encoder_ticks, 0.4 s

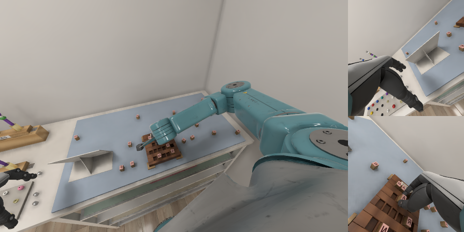R joints 75 42 -97 124 29 -89 103, 442 -166 58, 1 1 -100, 96 -27 0, 5, tips 15 32 124, 16 59 126, 7 45 62. L joints -37 122 25 134 48 -42 80, 428 256 160, 0 0 -100, -98 20 0, 96, tips 15 12 123, 21 -106 124, 4 -106 125. Torso joints 334. Base. Head -35 45. Camera 125 -47 553, 58 -41 -71, -57 -82 0
2903,2531,946,3458,2373,1036,3224,5,15,32,124,16,59,126,7,45,62,1626,3441,2336,3578,2595,1567,2961,96,15,12,123,21,-106,124,4,-106,125,334,0,0,2048,1650,2560

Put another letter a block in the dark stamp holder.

2890,2529,940,3447,2357,1045,3227,0,16,47,119,18,44,120,7,45,63,1627,3440,2336,3579,2595,1566,2961,96,15,12,123,21,-106,124,4,-106,125,334,0,0,2048,1651,2560
